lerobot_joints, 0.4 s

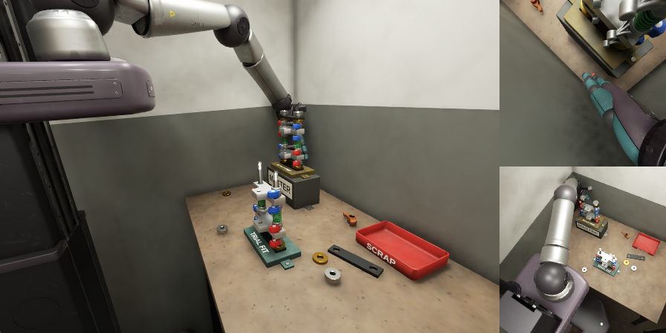R joints -25 88 11 39 138 -44 44, 729 257 134, 84 -2 -54, -53 -23 -82, 30, tips 55 104 75, 26 144 97, 4 154 101, -17 142 101, -39 121 88. Torso joints 902. Base. Camera 165 -512 372, 33 89 -30, 93 -36 -6
{"j1.pos": -24.8, "j2.pos": 88.3, "j3.pos": 10.8, "j4.pos": 39.5, "j5.pos": 138.4, "j6.pos": -43.7, "j7.pos": 44.1, "grip.pos": 31, "thumb_x.pos": 55.3, "thumb_y.pos": 103.6, "thumb_z.pos": 74.7, "index_x.pos": 26.5, "index_y.pos": 143.7, "index_z.pos": 96.9, "middle_x.pos": 4.0, "middle_y.pos": 153.6, "middle_z.pos": 101.3, "ring_x.pos": -17.3, "ring_y.pos": 141.8, "ring_z.pos": 101.4, "little_x.pos": -39.2, "little_y.pos": 120.6, "little_z.pos": 88.3, "t1.pos": 901.8, "forward.pos": 0.0, "left.pos": 0.0, "turn_left.pos": 0.0}

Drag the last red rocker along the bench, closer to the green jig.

{"j1.pos": -25.2, "j2.pos": 91.6, "j3.pos": 10.6, "j4.pos": 35.8, "j5.pos": 138.3, "j6.pos": -44.4, "j7.pos": 45.6, "grip.pos": 31, "thumb_x.pos": 55.3, "thumb_y.pos": 103.5, "thumb_z.pos": 74.7, "index_x.pos": 26.5, "index_y.pos": 143.7, "index_z.pos": 96.9, "middle_x.pos": 4.3, "middle_y.pos": 154.0, "middle_z.pos": 101.0, "ring_x.pos": -18.1, "ring_y.pos": 145.0, "ring_z.pos": 97.3, "little_x.pos": -40.3, "little_y.pos": 122.9, "little_z.pos": 84.9, "t1.pos": 901.8, "forward.pos": 0.0, "left.pos": 0.0, "turn_left.pos": 0.0}
